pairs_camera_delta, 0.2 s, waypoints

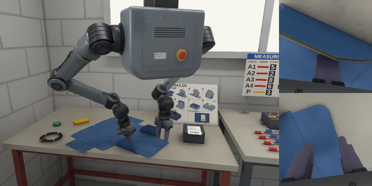R 129 256 1177, -7 95 30, 71 25 -66, 45. L -52 290 1177, 23 92 31, -88 7 47, 0. Base. Camera 599, 0 -97 -26

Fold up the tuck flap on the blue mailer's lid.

R: position x=+9 y=+8 z=-5 rotation rx=+1.1 ry=-7.3 rz=-1.9 | L: position x=+0 y=+7 z=+2 rotation rx=+0.1 ry=-0.1 rz=+0.1 | base forward=+0 left=+0 turn_left=+0.0
